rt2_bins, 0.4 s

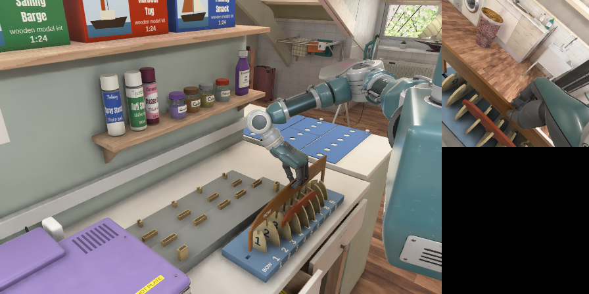R 333 -372 167, -7 -8 -99, -100 -1 8, 0, tips 17 38 125, 20 55 127, 4 52 124, -12 48 122, -29 59 109. Base. Camera 146 503 686, 41 -81 -42, -89 -45 0

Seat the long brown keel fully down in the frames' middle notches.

0 127 130 120 124 123 125 254 128 128 128 128 128 128 128 128 128 128 128 128 128 128 128 128 128 128
